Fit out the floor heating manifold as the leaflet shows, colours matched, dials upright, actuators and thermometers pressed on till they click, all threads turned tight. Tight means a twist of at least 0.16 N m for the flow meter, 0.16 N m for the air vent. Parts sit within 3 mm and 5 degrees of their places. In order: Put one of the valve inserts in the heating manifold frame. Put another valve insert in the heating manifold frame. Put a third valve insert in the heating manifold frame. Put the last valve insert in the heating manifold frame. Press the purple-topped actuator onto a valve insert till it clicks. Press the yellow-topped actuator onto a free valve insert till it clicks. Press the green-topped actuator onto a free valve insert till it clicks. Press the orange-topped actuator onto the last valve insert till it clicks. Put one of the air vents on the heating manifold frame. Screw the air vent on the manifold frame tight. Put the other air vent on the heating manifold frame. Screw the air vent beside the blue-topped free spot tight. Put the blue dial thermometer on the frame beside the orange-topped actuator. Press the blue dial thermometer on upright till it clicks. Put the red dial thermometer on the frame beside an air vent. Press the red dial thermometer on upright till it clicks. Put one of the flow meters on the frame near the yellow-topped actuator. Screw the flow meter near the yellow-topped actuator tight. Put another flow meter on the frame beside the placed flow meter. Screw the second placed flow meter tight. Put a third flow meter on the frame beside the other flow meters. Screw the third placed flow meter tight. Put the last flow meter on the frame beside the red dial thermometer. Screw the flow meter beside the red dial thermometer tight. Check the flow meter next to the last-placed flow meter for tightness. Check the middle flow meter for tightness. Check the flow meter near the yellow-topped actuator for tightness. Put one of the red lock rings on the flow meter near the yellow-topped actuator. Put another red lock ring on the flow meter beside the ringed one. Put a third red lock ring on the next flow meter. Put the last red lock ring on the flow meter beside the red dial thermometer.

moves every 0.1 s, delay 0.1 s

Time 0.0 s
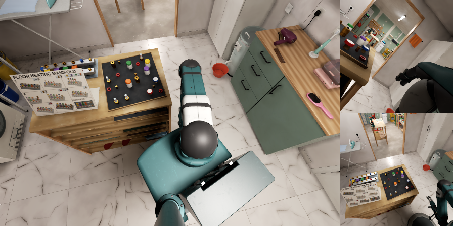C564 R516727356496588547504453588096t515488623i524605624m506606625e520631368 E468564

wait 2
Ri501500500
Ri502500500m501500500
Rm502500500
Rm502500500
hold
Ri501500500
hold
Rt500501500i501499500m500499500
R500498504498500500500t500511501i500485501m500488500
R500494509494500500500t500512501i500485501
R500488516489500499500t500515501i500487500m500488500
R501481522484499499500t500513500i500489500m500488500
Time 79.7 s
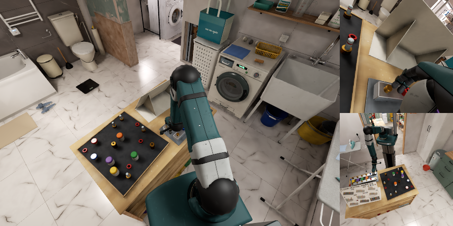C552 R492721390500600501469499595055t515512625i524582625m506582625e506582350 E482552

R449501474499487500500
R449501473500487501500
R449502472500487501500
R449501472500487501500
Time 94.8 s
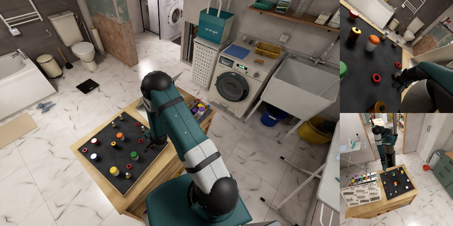C552 R461721362500600501438499579055t515512625i524582625m507582625e486580338 E482552

R452503462499486500500
R452503462499485500500
R451503462500485500500
R451503462500486501500
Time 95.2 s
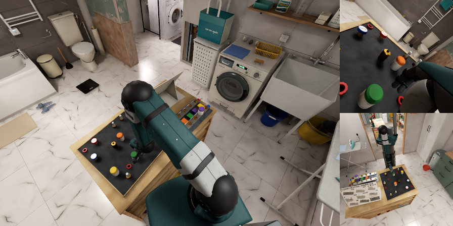C552 R444722349500600500425500566055t515512625i524582625m507582625e473581328 E482552

R452504462500486501500
R452504462500486501500
R452504462500487500500
R456506464499488500500
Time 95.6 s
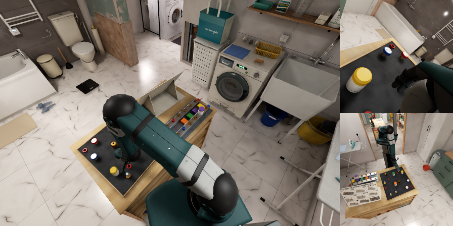C552 R425724333500600500413500550055t515512625i524582625m507582625e463584315 E482552

R466508472500491500500
R477507481500494501500
R489504490
R496501496
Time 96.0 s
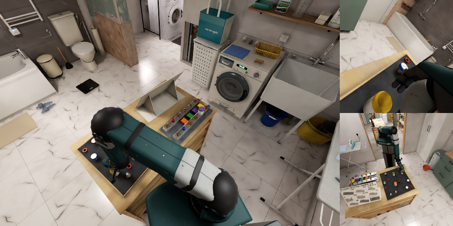C552 R415727325500600500409500542055t515512625i524582625m507582625e459587309 E482552

hold
hold
R499508499
R499516499
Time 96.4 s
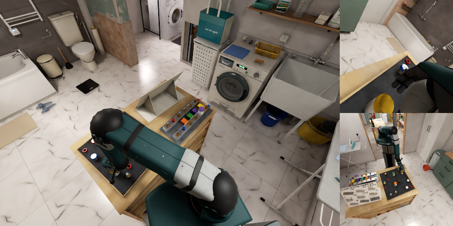C552 R414727325500600500409500542055t515512625i524582625m507582625e458589309 E482552

R499520500
R500517500
R500510500
hold
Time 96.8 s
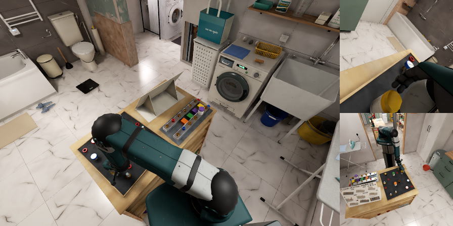C552 R414734324500600500409500542055t515512625i524582625m507582625e456595310 E482552

hold
hold
Rt500504500i500495500m500495500
hold
Rt500505500i500495500m500495500
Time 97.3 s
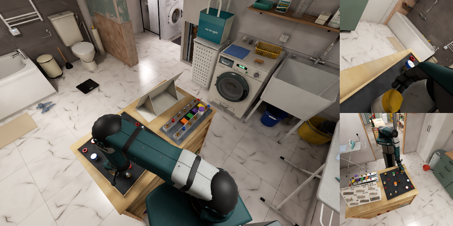C552 R414734325499600500409500542048t515514625i524578625m507578625e456595310 E482552

Rt500504500i500495500m500495500
Rt500504500i500495500m500495500
Rt500504500i500495500m500495500
Rt500504500i500496500m500495500
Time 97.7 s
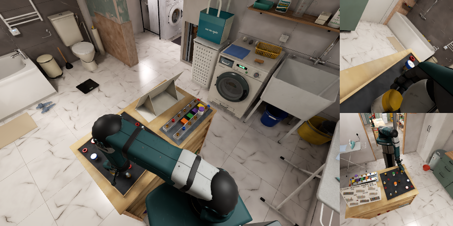C552 R414734325499600500409499542040t515518625i524573625m507573625e456595310 E482552

Rt500505500i500496500m500499500
R501500500t500500499i500496500m500501500
Rt500508499i499497500m500496499
Rt501523494i498491498m499488496
Rt503531491i498487496m499485495
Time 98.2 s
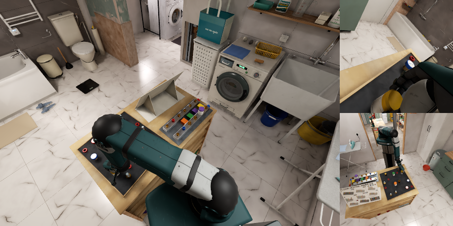C552 R414734325499600500409499542036t515520624i524571625m506572625e456595310 E482552

R501492500
R502478502i499486496m500485495
R509466507500502500500t502528492
R520461516500505500500
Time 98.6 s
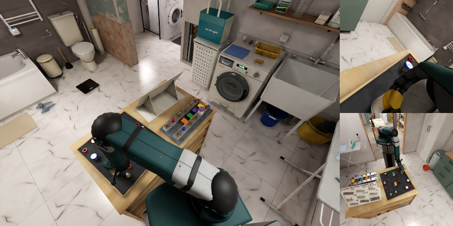C552 R415729325499600500409499542034t516522624i524570625m506572625e459588310 E482552

R531465525500508500500t502532490i498484496m499483494
R539474531500511499500t503536487i497483495m499481493
R544483535499512499500t504539485i497481494m499480492
R545489537500513499500
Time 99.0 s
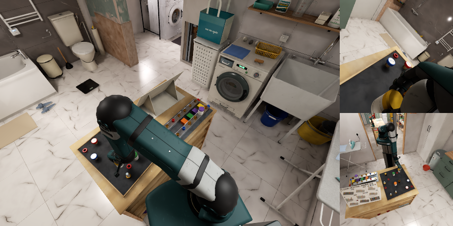C552 R428716335500600500415500553033t515522624i524570625m506571625e468576317 E482552

R546494538500514500500
R547496538500515500500
R548497538500515500500
R548496539500514499500
